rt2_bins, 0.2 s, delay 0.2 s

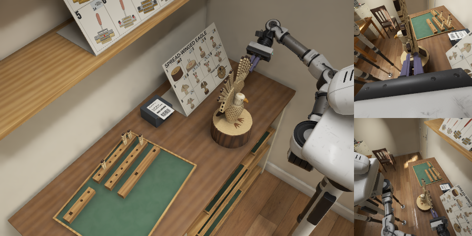R 627 -280 1139, -5 91 -41, 100 5 -2, 6. Base. Camera 176 822 2209, 39 -50 -78, -79 -61 -1

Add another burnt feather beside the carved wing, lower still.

0 128 129 128 128 128 128 255 128 128 128
